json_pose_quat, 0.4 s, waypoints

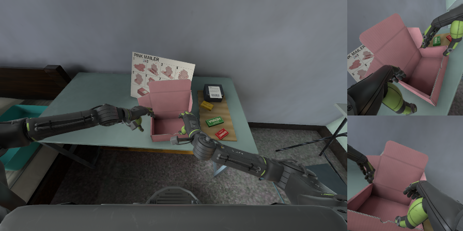R 441 -35 907, 41 32 -85, 91 -7 41, 62, tips 15 8 125, 21 86 126, 4 85 125, -13 86 122, -28 88 109. L 459 138 898, 4 -19 -98, -84 52 -14, 77, tips 15 -1 125, 21 -92 125, 4 -94 125, -12 -91 121, -27 -92 108. Base. Head 0 53. Camera 98 2 1433, 61 0 -80, 0 -100 0
{"right": {"position": [0.441, -0.035, 0.907], "rotation": [0.034, 0.680, 0.681, 0.269], "gripper": 0.062, "thumb": [0.015, 0.008, 0.125], "index": [0.021, 0.086, 0.126], "middle": [0.004, 0.085, 0.125], "ring": [-0.013, 0.086, 0.122], "little": [-0.028, 0.088, 0.109]}, "left": {"position": [0.459, 0.138, 0.898], "rotation": [0.026, 0.480, -0.872, 0.092], "gripper": 0.077, "thumb": [0.015, -0.001, 0.125], "index": [0.021, -0.092, 0.125], "middle": [0.004, -0.094, 0.125], "ring": [-0.012, -0.091, 0.121], "little": [-0.027, -0.092, 0.108]}, "base": [0.000, 0.000, 0.000], "head": [0.001, 0.918]}

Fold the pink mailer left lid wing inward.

{"right": {"position": [0.444, -0.028, 0.901], "rotation": [0.036, 0.631, 0.758, 0.157], "gripper": 0.070, "thumb": [0.015, 0.005, 0.125], "index": [0.021, 0.089, 0.126], "middle": [0.004, 0.090, 0.125], "ring": [-0.013, 0.090, 0.122], "little": [-0.028, 0.092, 0.108]}, "left": {"position": [0.484, 0.206, 0.906], "rotation": [0.054, 0.558, -0.805, 0.195], "gripper": 0.064, "thumb": [0.015, -0.007, 0.125], "index": [0.021, -0.085, 0.125], "middle": [0.004, -0.086, 0.125], "ring": [-0.012, -0.085, 0.121], "little": [-0.027, -0.087, 0.110]}}
